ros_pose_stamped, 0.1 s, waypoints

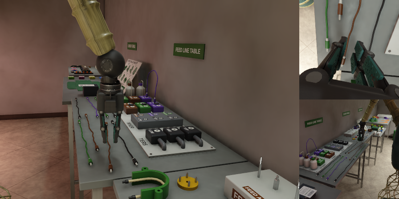R 524 -583 86, 2 5 -100, 92 -40 0, 20. Camera 214 -1279 378, 54 82 -22, 84 -54 4
pose: {position: {x: 0.5239, y: -0.5832, z: 0.0856}, orientation: {x: -0.836, y: -0.549, z: -0.023, w: 0.014}}
gripper: {position: 0.0204}

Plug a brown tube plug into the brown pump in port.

pose: {position: {x: 0.5103, y: -0.6119, z: 0.0499}, orientation: {x: -0.828, y: -0.561, z: -0.009, w: 0.004}}
